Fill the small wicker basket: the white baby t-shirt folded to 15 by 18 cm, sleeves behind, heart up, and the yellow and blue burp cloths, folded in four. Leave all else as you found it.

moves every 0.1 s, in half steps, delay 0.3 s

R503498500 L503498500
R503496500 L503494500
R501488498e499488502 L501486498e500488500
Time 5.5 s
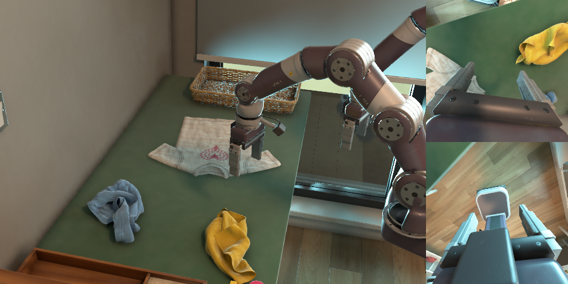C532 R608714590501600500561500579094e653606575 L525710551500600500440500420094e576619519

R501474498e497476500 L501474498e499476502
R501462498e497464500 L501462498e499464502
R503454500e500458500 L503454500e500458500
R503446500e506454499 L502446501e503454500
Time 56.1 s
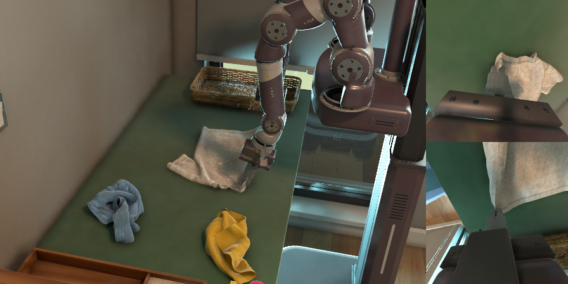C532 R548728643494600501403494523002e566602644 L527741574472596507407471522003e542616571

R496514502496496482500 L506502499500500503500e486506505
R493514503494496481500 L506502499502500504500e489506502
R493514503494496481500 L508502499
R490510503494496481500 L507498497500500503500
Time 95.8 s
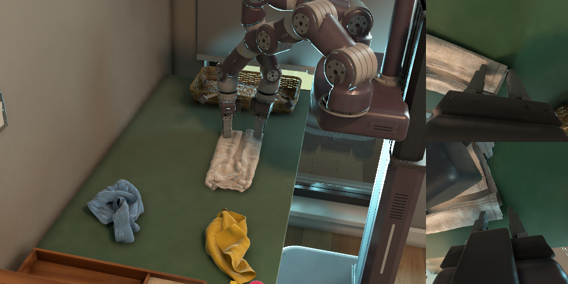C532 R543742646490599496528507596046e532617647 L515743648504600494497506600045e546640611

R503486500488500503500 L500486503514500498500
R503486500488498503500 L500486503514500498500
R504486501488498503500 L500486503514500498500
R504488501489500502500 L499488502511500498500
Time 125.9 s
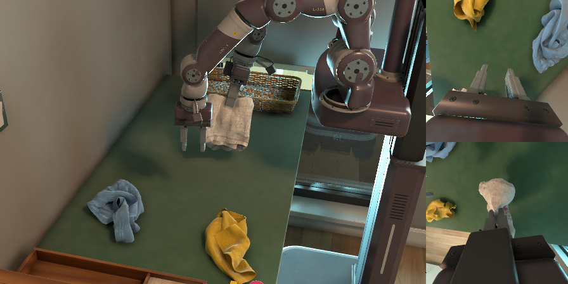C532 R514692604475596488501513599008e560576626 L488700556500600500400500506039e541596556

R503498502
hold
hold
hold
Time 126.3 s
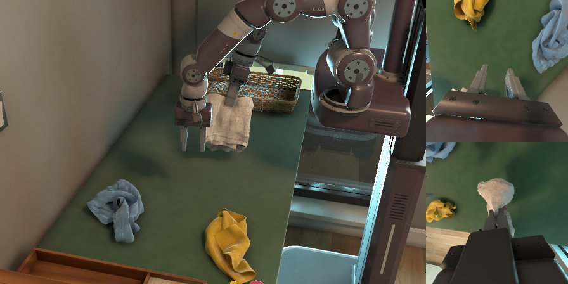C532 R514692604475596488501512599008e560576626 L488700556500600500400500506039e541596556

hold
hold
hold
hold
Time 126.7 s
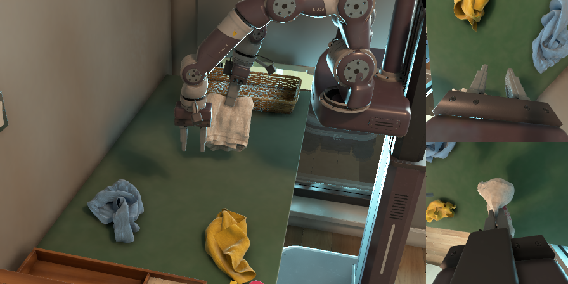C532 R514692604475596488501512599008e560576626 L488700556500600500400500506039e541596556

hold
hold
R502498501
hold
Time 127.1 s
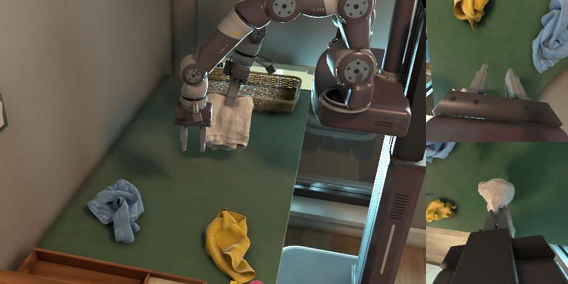C532 R514692604475596488501512599008e560576626 L488700556500600500400500506039e541596556

hold
hold
R501490513501496506500
R497482528502490514500
R496474539502486521500
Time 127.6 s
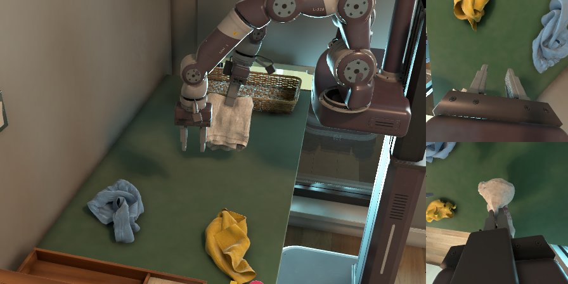C532 R514692604475596488501512599008e560576626 L488700556500600500400500506039e541596556

R495470548503484527500
R494474555506482526500
R494478562508480523500
R495482565511478515500
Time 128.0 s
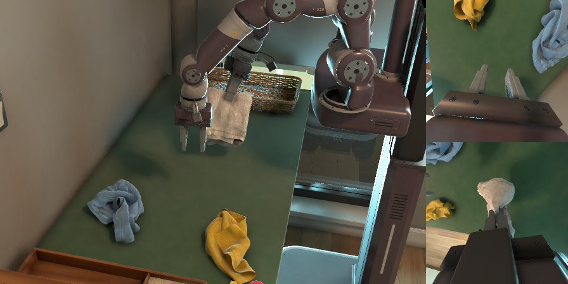C532 R513689609468594487493512599008e563573630 L488700556500600501400500506039e541596556

R493482571513476509500
R491484573513476507500
R493486574513476507500
R493486574514476508500
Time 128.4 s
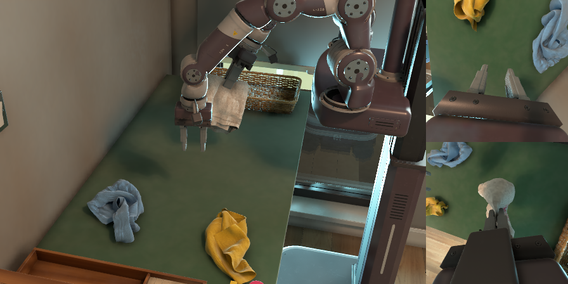C532 R511684621455588485477505597008e565569637 L488700556500600501400500506039e541596556

R491486573513478507500
R491488573513478507500
R491490573513478507500
R493492574513478507500
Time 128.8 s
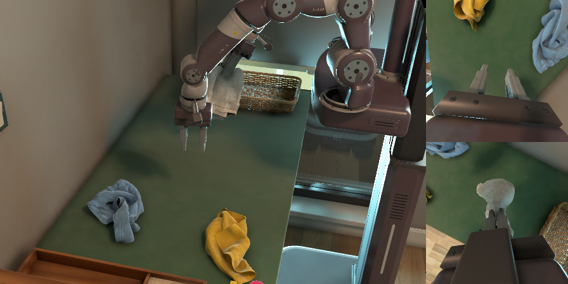C532 R509681637454587484459494591008e566568647 L488700556500600501400500506039e541596556

R494492572513478507500
R496492574513478507500
R498494575514478508500
R500496574515480506500
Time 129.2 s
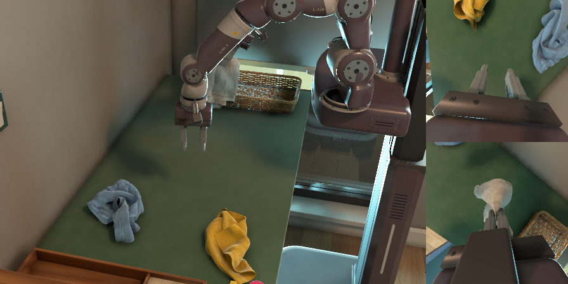C532 R507679653452586483445485582008e567567657 L488700556500600500400500506039e541596556

R501498573516482505500
R500500574518484506500
R501500573518484506500
R503500574516484505500
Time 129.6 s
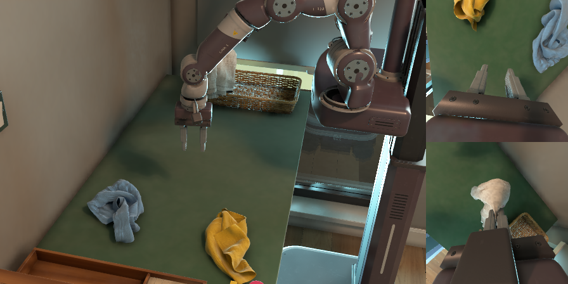C532 R507679668451585483433475570008e568568666 L488700556500600500400500506039e541596556

R502500576516484505500
R505502575518486506500
R506504574518486506500
R504504572516486505500
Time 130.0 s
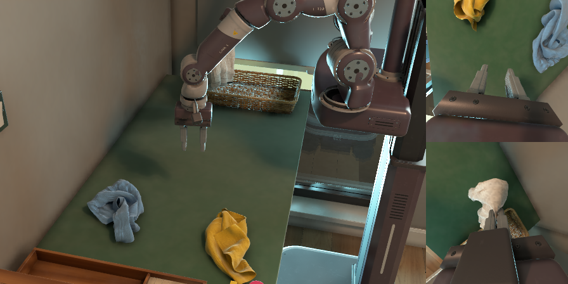C532 R506679685449585487426465557007e568570673 L488700556500600500400500506039e541596556

R504504572516486505500
R506504574518484506500
R507506572518484506500
R507508572516486505500
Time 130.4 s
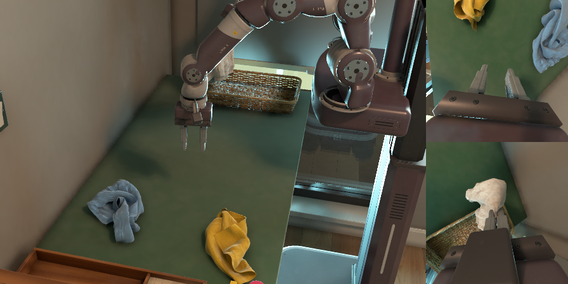C532 R507680701448585492422456543007e569574681 L489699556500600500400500506039e541596556

R508508570516486505500
R508506557514488505500
R506504539510492503500
R503500520
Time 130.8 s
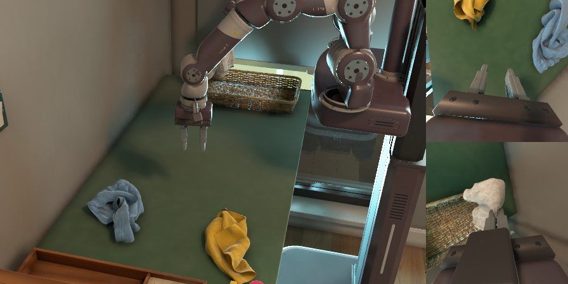C532 R508682716445584495419449528007e570578690 L488699556500600500400500506039e541596556

hold
hold
R501498498502500501500
R503498500
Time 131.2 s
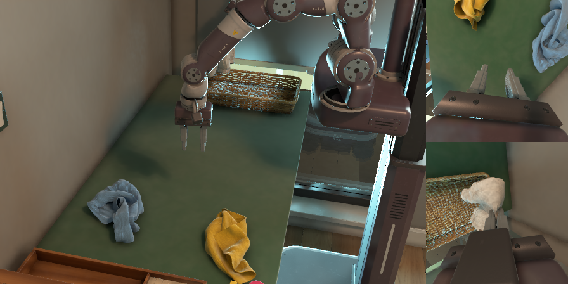C532 R509683726444583497418445519007e571581694 L489699556500600500400500506039e541596556

hold
hold
hold
hold
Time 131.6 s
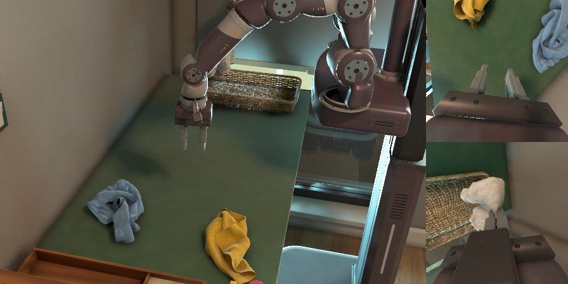C532 R509683726444583498419445518007e571581694 L488699556500600500400500506039e541596556

hold
hold
hold
hold
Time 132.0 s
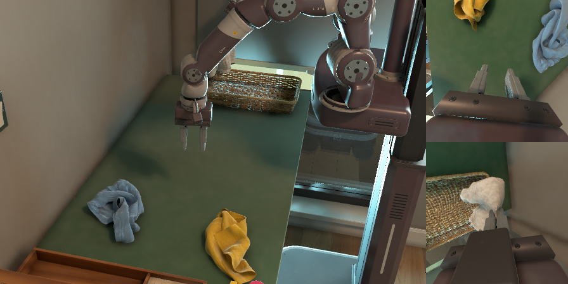C532 R509683726444583498419445518007e571581694 L488699556500600500400500506039e541596556

hold
hold
R489498502
R474498506500500503500
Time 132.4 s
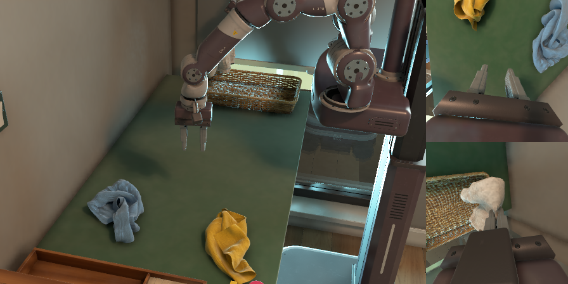C532 R509683726444583498419445519007e571581694 L488699556500600500400500506039e541596556

R461496509
R453496510500500503500
R450496511502500504500
R452496512501500506500
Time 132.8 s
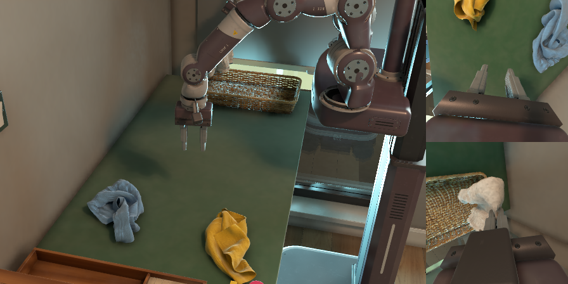C532 R505684727443582498419444519007e569582695 L489699556500600500400500506039e541596556

R452496512501500506500
R450496511
R450496511502500504500
R450498511501500506500
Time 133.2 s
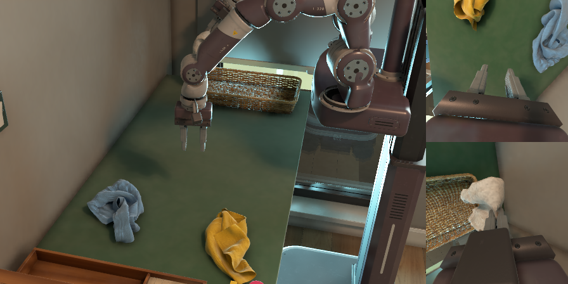C532 R494683730441581498420442518007e564587695 L488699556500600500400500506039e541596556

R450504511501502506500
R450508511503502507500
R453514510503500507500
R461522509503500507500
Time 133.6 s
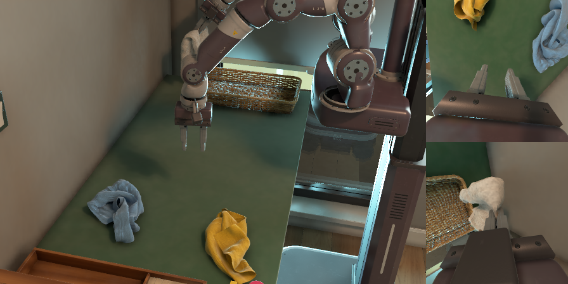C532 R483684733439579498422440518007e559593696 L488699556500600500400500506039e541596556

R478534506
R496544502
R507550497
R512548497
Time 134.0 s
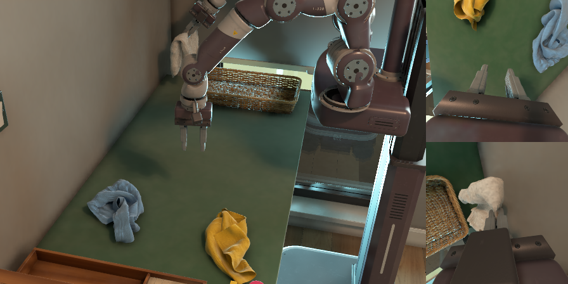C532 R474688735436577500424437517007e554602698 L488699556500600500400500506039e541596556

R525540493
R536530491
R545520489
R549516486
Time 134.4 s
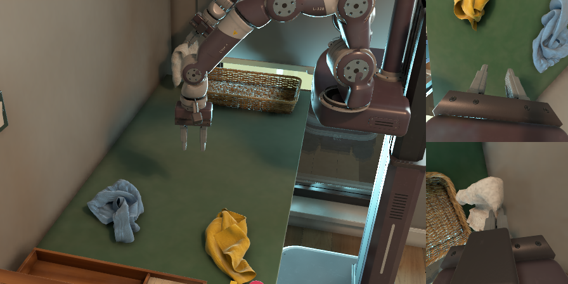C532 R475699734436577500424437517007e552609699 L488699556500600500400500506039e541596556

R549516486500500503500
R548518488
R548520488
R547520487500500503500
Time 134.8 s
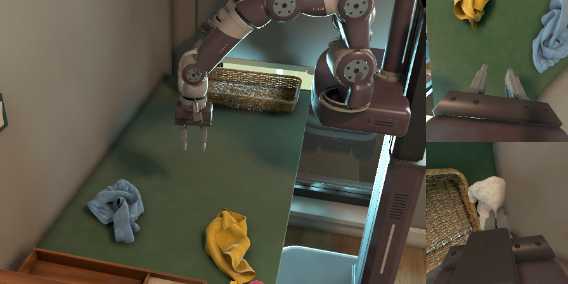C532 R483703733436577500425437517007e555607701 L489699556500600500400500506039e541596556

R547522487
R543522489500498503500
R536518491500498503500
R527512493
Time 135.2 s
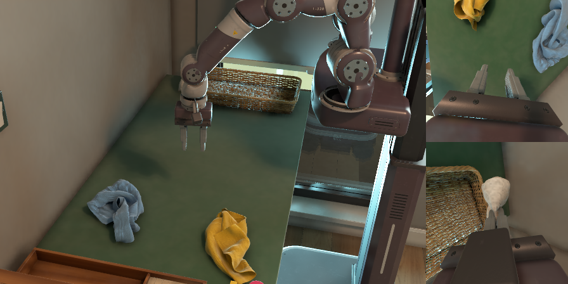C532 R493708730434575500426435518007e558606703 L488699556500600500400500506039e541596556

R514504495
R507502497
hold
hold
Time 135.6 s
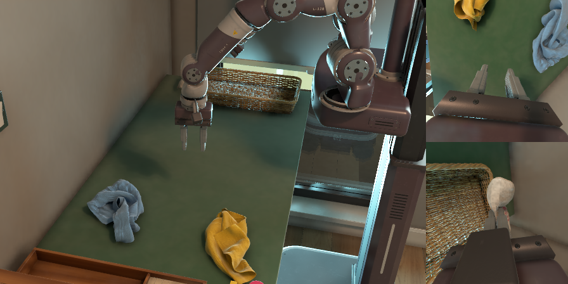C532 R501712728433574500427434517007e560607705 L489699556500600500400500506039e541596556

hold
hold
R501496496
hold
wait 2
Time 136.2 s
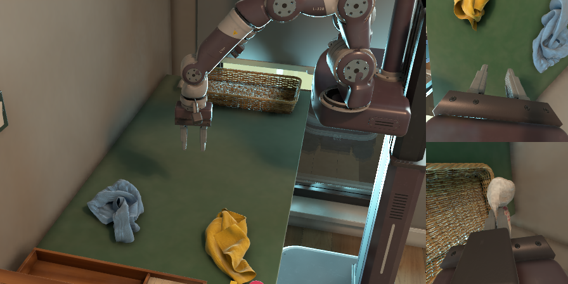C532 R501713728433574500427434517007e561607706 L489699556500600500400500506039e541596556

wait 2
R511502495
R519506494
R526510494
R532514494501502498500
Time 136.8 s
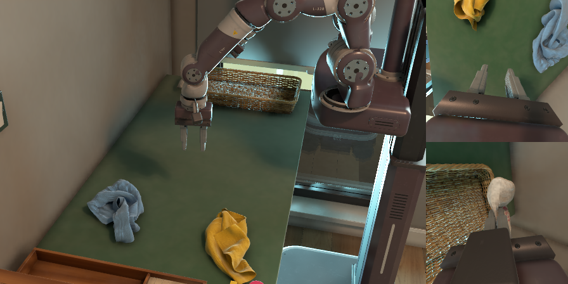C532 R501713728433574500427434517007e560607705 L488699556500600500400500506039e541596556

R534516490
R531516491
R533516492
R533518492501500498500
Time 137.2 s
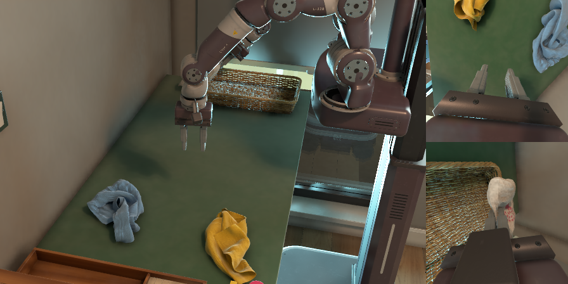C532 R507716727434575501426435517007e562607707 L489699556500600500400500506039e541596556

R531518491501502498500
R530518492501502498500
R530520492
R530522492500500497500
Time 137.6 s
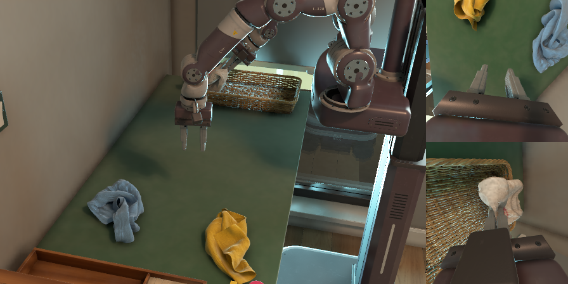C532 R514720725434575501426435517007e564609709 L489699556500600500400500506039e541596556

R530522492501500496500
R529522494501502496500
R529522494
R530522492501502496500
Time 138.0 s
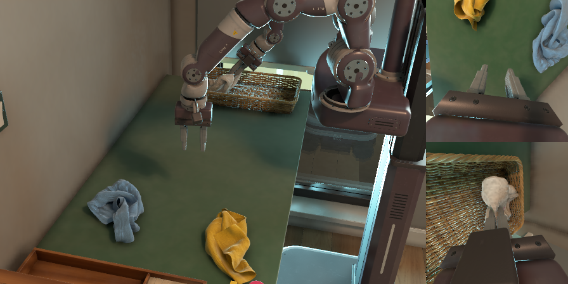C532 R520725724435576502425436518007e566612711 L489699556500600500400500506039e541596556

R530522492
R529522494501502496500
R529524494
R529522494501500496500
